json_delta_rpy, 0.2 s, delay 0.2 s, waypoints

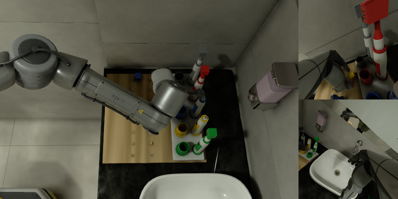R 619 61 389, 0 0 -100, 100 0 0, 104, tips 9 -10 133, 25 112 135, 7 113 135, -11 113 131. L 722 531 83, 13 3 -99, 26 -97 0, 18, tips 15 -26 134, 17 -73 135, 6 -47 79, -11 -43 71. Camera 622 135 926, 4 39 -92, 100 0 5

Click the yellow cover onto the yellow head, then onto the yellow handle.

{"right": {"position": {"x": 0.0, "y": -0.2, "z": -0.1}, "rotation": {"roll": 0.1, "pitch": 0.0, "yaw": 0.0}}, "left": {"position": {"x": -8.3, "y": 16.8, "z": -22.5}, "rotation": {"roll": 0.3, "pitch": -1.4, "yaw": 8.0}, "grip": 0.14, "thumb": {"thumb_x": 0.1, "thumb_y": -0.8, "thumb_z": 0.2}, "index": {"index_x": -0.3, "index_y": -1.0, "index_z": 0.2}, "middle": {"middle_x": -0.3, "middle_y": -0.1, "middle_z": 0.7}, "ring": {"ring_x": 0.0, "ring_y": -0.1, "ring_z": -0.1}}}
